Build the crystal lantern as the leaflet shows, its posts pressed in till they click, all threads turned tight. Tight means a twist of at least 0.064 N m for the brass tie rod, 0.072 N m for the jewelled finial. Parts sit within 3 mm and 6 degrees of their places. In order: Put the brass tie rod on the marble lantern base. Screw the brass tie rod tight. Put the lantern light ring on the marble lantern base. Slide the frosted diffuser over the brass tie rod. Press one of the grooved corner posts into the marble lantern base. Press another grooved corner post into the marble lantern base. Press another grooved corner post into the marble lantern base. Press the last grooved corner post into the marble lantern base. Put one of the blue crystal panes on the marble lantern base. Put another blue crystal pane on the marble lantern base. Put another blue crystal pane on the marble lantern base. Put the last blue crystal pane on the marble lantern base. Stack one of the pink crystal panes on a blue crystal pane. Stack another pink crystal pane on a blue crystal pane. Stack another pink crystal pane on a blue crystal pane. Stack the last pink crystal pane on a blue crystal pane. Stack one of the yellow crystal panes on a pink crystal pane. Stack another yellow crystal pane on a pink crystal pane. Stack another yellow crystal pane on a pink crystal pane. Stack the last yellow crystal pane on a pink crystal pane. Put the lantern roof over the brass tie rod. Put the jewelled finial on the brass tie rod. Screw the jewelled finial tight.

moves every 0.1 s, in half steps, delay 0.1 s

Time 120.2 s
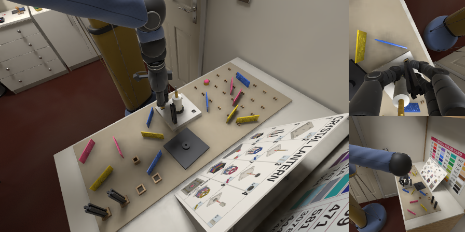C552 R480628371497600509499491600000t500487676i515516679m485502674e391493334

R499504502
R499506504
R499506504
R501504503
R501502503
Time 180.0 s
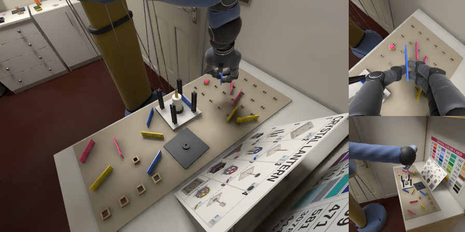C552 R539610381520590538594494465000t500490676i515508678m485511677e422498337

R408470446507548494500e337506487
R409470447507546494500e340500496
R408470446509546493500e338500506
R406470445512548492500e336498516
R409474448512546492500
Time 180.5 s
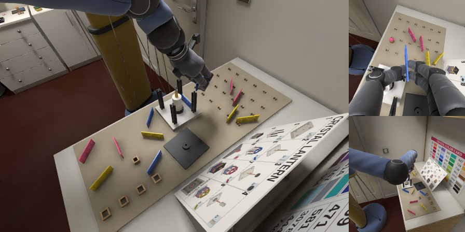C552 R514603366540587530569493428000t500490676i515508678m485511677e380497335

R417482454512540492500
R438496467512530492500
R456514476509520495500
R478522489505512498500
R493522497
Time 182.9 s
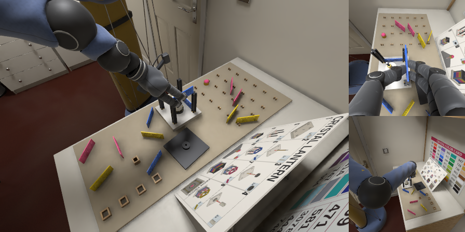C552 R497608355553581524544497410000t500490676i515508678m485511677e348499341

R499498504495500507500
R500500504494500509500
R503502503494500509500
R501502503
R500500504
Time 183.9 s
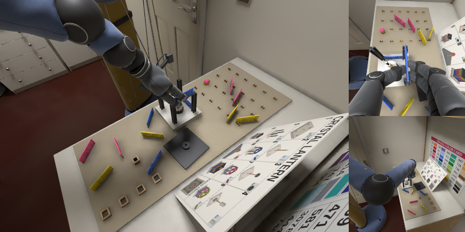C552 R497609355548585520545496411000t500490676i515508678m485511678e352499340

R499538502e510506497
R501554503
R500564504
R499564504
R499560504
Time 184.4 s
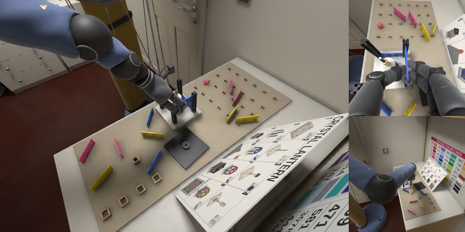C552 R497621355548585521545496411000t500490676i515508678m485511678e356503339

R499552504
R499540504
R499526504
R499516502
R499512504
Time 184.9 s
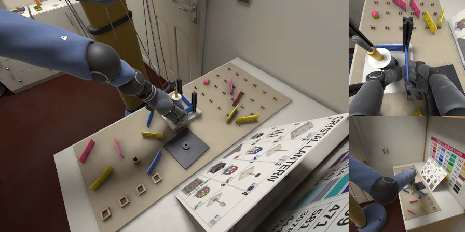C552 R497634355548585521545496411000t500490676i515508678m485511678e359508339

hold
hold
hold
R501496503
R502494501t500517492i500484493m500488496e505494498
Rt500506498i500495498m500496499
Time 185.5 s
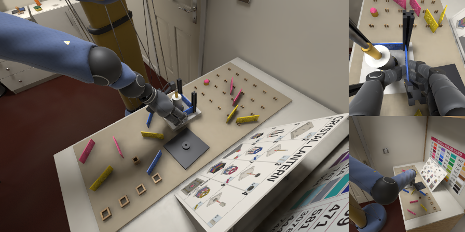C552 R497635355548585520545496411000t500490676i515508678m485511678e359509339

Rt500499500i500501500m500501500
Rt500498500i500502500m500502500
Rt500497499i500503499m500503499
hold
Ri500502500
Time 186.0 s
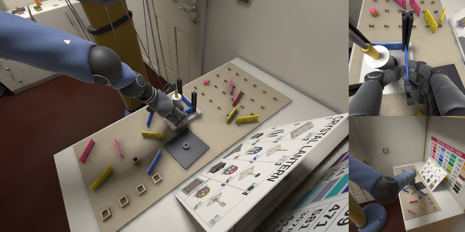C552 R497635355548585520545496411004t500486676i515511678m485514678e360508339

Rt500499500i500503500m500500501
hold
Rt500499501i500502500
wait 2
R499484502
R499470502
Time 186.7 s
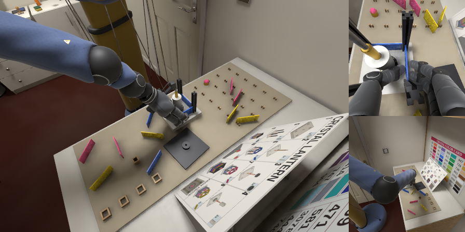C552 R497635355548585520545496411007t500485677i515514678m485514678e360508339

R499452502
R499440502
R501434503
R501432503
R501430503e487476501
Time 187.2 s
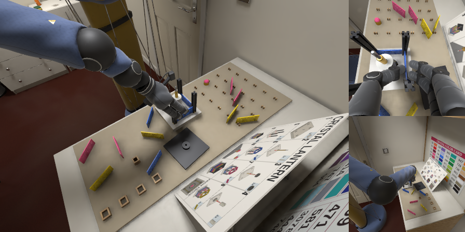C552 R497623354548585520545496411007t500485677i515514678m485514678e356504340

R499432504e487474501
R499434502e487474501
R499438504500498500500t500497500i500503500m500503500
R490452503499492502500
R480470503499484504500
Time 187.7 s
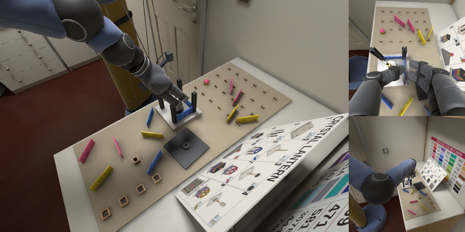C552 R497606354549585520545495411008t500484677i515515678m485514678e352497340

R463494500497472503500
R448514501497460503500
R430530502499446504500
R420538500499438504500
R416544501500434500500
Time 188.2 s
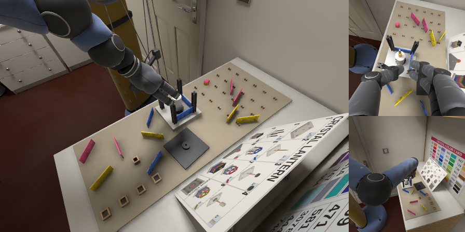C552 R485606355539587531569495428013t500482677i515517678m485517679e349496341

R418550502503436497500e520500493
R431560500505448498500e526506493
R451566500503460497500e533514492
R469566503503474499500
R484552502500488500500
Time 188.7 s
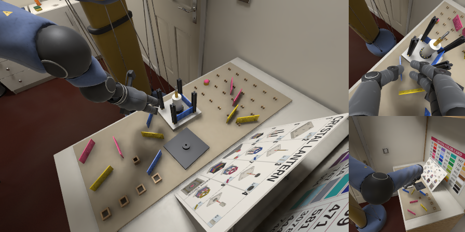C552 R466621355521585548595493470013t500482677i515517678m485517679e353497340

R492536503500496500500
R496522505500498500500
R499510504
R499504502
R499500502
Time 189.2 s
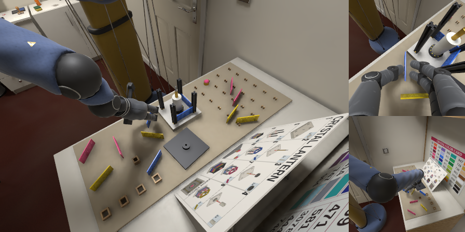C552 R464631355518584551597493476013t500482677i515517678m485517679e357501339

hold
hold
R499508504
R499520504
R499532504
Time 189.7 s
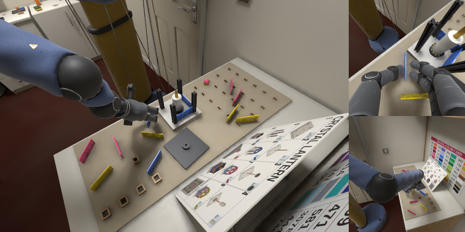C552 R463633355518584550597494476013t500482677i515517678m485517679e357501339

R499534502
R499530502
R499518502
R501506503
hold
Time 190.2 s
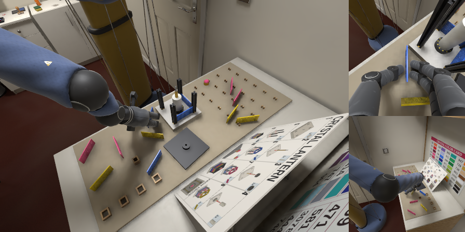C552 R463640354518584551597494476013t500482677i515517678m485517679e360505339

R499498504
Rt500504500i500496500m500495500
Rt500505500m500494500
Rt500505500i500495500
Rt500505500i500495500m500493499
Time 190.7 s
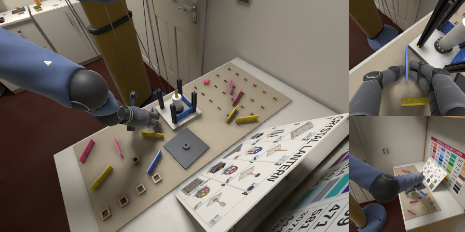C552 R464640354519584550597493476007t500485677i515514678m485515679e360505339

R499500504499500502500t500505500i500495500m500492499
Rt500505500i500495500
Rt500504498i500497499m500495498
Rt500513493i500491495m500488494
Rt500520489i500484492m500481491
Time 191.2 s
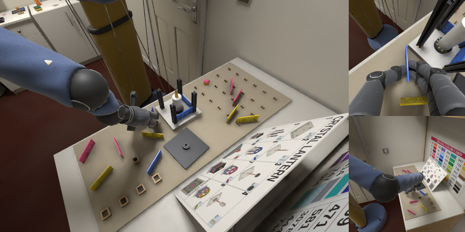C552 R464640354518585550597493476000t500489677i515510678m485513679e360505339

Rt500522487i500483491m500480490
Rt500522488i500482492
hold
Rt500521489
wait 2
R499488504
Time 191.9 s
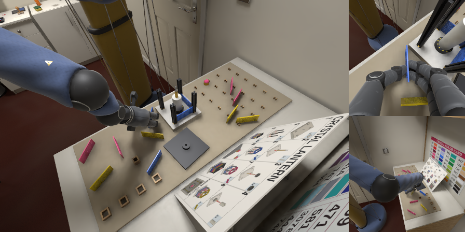C552 R464640355518585550597494476000t500491676i515510677m485511678e360505339

R499474504
R501456503500498500500t500519490i500484492m500483492
R500440504498496499500t500514493i500487494m500486494e489474500
R507418509492484499500t500516492i500486494e494464500
R515400517484470496500t500515493i500487495e507460494
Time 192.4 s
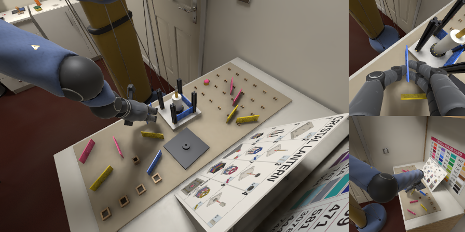C552 R463631355518585549597493478000t500490676i515510677m485511678e357501339

R526400526476452495500t500517492i500486494m500485494e530458490
R532412532472438495500t500519490i500484493m500483493
R535432536473428498500t500522489i500482492m500481492
R536450534476426501500
R536464534480426503500
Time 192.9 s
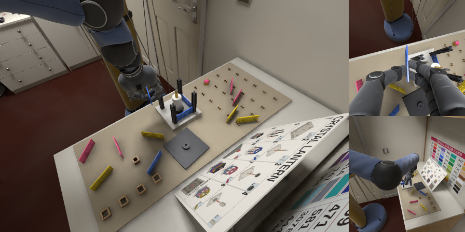C552 R470609361501594534595489529000t500490676i515510678m485510678e366491336

R535470536481424505500e619470487
R533478537484426509500e632452492
R533480537487426512500e648428501
R532484534490430515500e653422511
R529486529493434517500e642444518
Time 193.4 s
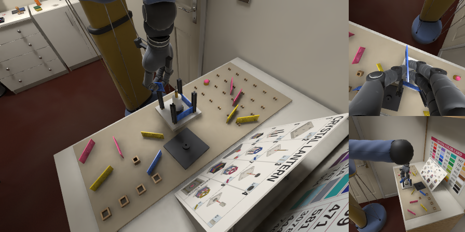C552 R479604368479597513557501582000t500490676i515510678m485511678e397479334

R531484530496434520500e639466523
R532488532499430523500e646476533
R530492533500430526500e654470546
R530488533504436527500e653454559
R528488533506442528500e647452568
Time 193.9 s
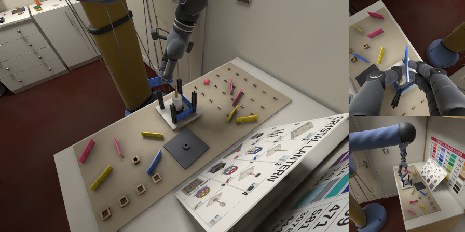C552 R486601375459591493497507600000t500490676i515510678m485511678e435468341

R527492530506446528500e639462573
R524502527507452526500e626474574
R518516520506464522500e604484568
R510524513505476515500e579490555
R503524508t500520489m500483492e550494537
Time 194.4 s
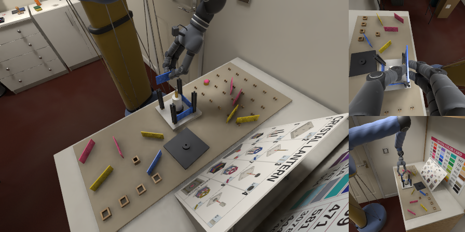C552 R492602381445581478457495590000t500490676i515510678m485511678e469458359

R500518504e528496522
R499510504500500500500t500521488i500482491m500482491e514496512
R501504503t500518491i500485493m500485493e513494512
Rt500515493i500487494m500487495e508494507
R500498504
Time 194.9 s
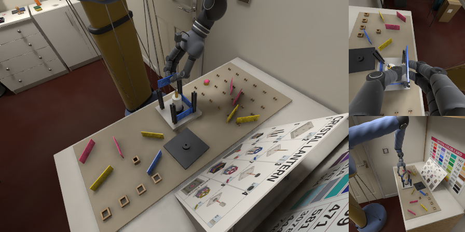C552 R493606381444580477454493589000t500490676i515510678m485511678e478456366

hold
hold
hold
hold
hold
R500494504501500498500
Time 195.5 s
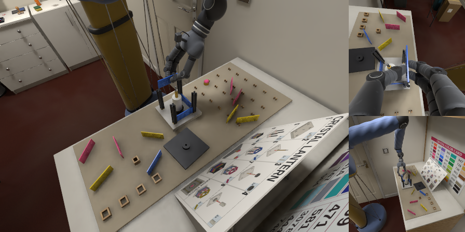C552 R493606381444580477454493589000t500490676i515510678m485511679e478455367

hold
hold
hold
R501500503
R500504504
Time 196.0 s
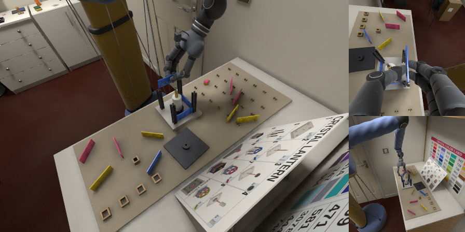C552 R493606381445581478454493589000t500490676i515510678m485511679e477455366

R499504504
R499504504
R502502505
R504500506501498498500
R502498505501498496500
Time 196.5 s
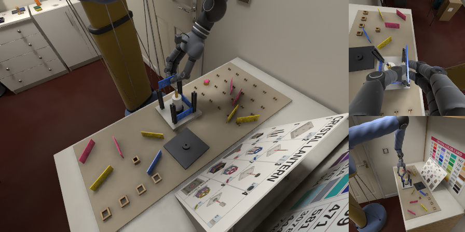C552 R493608381445581478454493589000t500490676i515510678m485511679e478456366

R499498502503500493500
R497500501506500491500
R496502500506500491500
hold
R499500504
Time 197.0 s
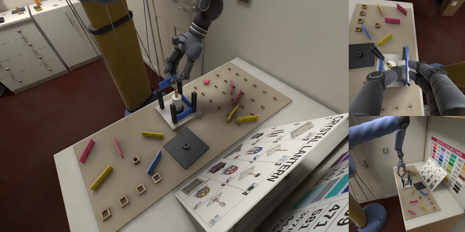C552 R493608381450584480453493588000t500490676i515510678m485511679e473455363

hold
hold
hold
hold
R499506502
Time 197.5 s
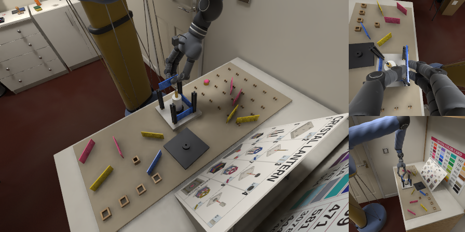C552 R493609381450585480453493588000t500490676i515510678m485511679e472456362

R499520502
R499540504
R501554503
R499562502
R499562502t500516492i500486493m500486493e516552502
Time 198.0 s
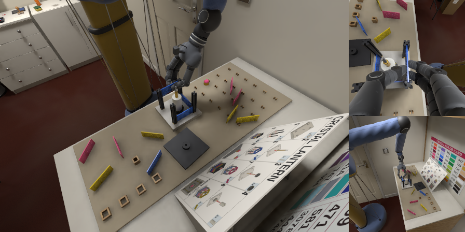C552 R493618381450584480453493588000t500490676i515510678m485511679e475462362

R497560503t500515493i500487494m500487494e517548505
R499554504t500517492i500485493m500485493
R499540502t500516493i500486494m500486494
R499526502t500515493i500487494m500487494
R499516502
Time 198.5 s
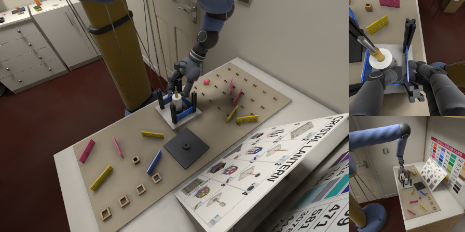C552 R493633381450584480453493588000t500490676i515510678m485511678e479474363

R499512504
hold
R499500502
hold
Rt500516492i500486493m500486494
Rt500519490i500483492m500483493
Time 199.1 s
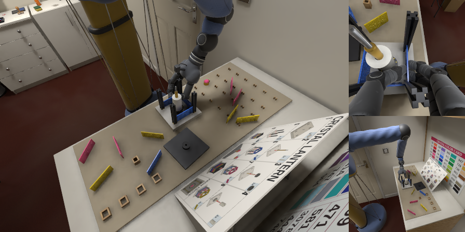C552 R493635381450584480453493588000t500490676i515510677m485511678e479477363

R499498504t500521489i500481491m500482492
R499496504t500516492i500486494m500486494
R499496504t500505498i500495498m500495498
Rt500499500i500501500m500501500
Rt500498500i500502500m500502500
Rt500497500i500503500m500503500
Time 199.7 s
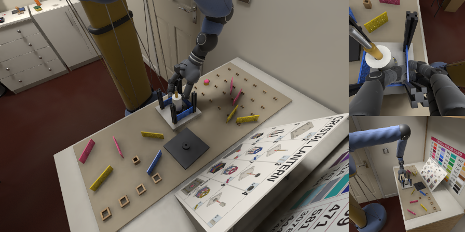C552 R493635381450585480453493588000t500489676i515511678m485512679e479476363

hold
hold
Rt500499500
Rt500499500
hold
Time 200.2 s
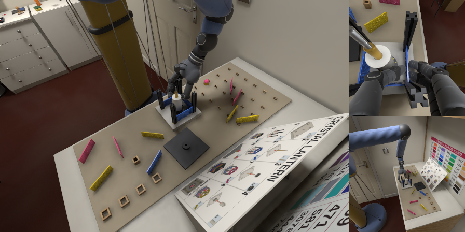C552 R493635381450585480453493588005t500486676i515513678m485514679e479476363

Rt500499500
hold
hold
R499486504
R499470504t500499500
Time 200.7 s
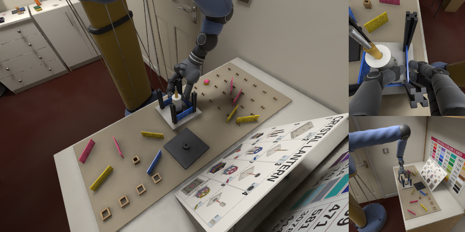C552 R493635381450584480453493588006t500486676i515513678m485514679e479476363

R499452504
R499438504e488456497
R499432504e489452500
R499430502e486452499
R501430503e484452498
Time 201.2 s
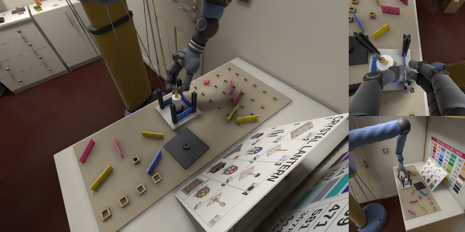C552 R492621382451585480453493588006t500485676i515513678m485514679e476467362

R501432503t500499500i500501500e482452497
R499432502e485456500
R498434499t500497500i500503500m500503499e483456500
R496444490500498500500i500503500
R493458475500494500500m500502500
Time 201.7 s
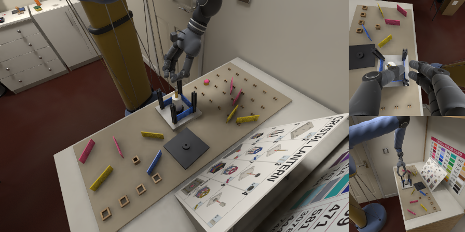C552 R492604381451585480453493588010t500483676i515515678m485516678e471453362

R487480456502490501500
R484502438500486500500
R479520418500480500500e471506480
R475530406499476497500e468508478
R473534401499476497500e460516471
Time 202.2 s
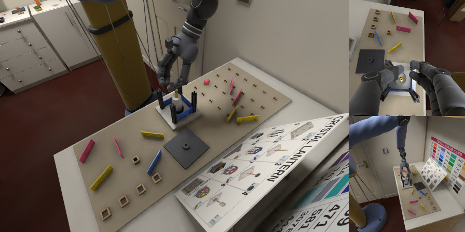C552 R488603364454585475442492581013t500482676i515517678m485517678e463448358

R471534400499474497500e448532462
R473534401499474497500e438544456
R472534398496474499500e437546458
R474536399496476499500e435550459
R476540404496476499500e422570454
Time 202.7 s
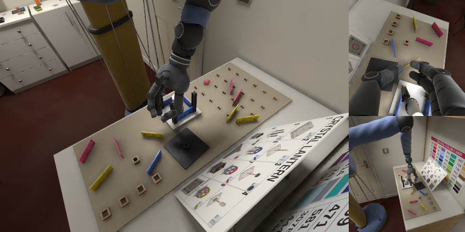C552 R481613336461586465425493566013t500482676i515517678m485517678e449455349

R477542411496476499500e413586452
R477546422496480500500e423588461
R484546444496486500500e446578474
R490542466496490499500e469558486
R498532484e486544492
